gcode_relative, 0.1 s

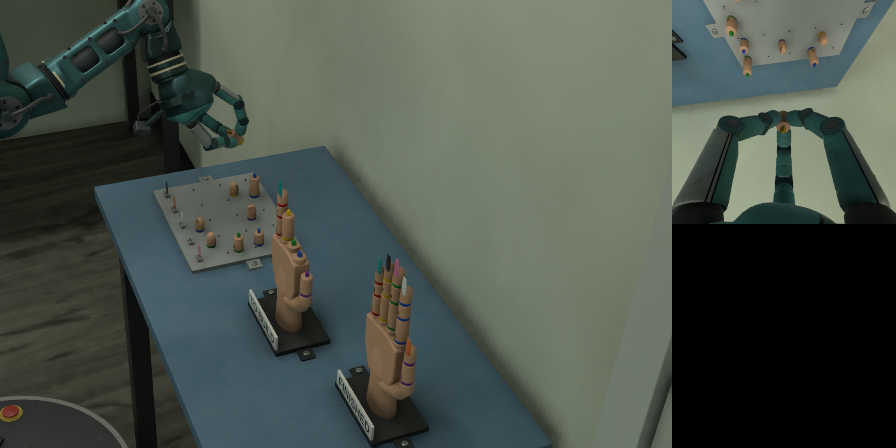R 384 268 195, 48 42 -77, -15 90 40, 9, tips 0 -13 151, 10 6 152, -12 7 152. Base. Camera 905 -1133 1088, -19 79 -58, 96 27 5

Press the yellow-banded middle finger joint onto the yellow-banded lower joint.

G91 G1 X6.3 Y-8.5 Z8.6 A6.4 B2.5 C-8.0 S31.4
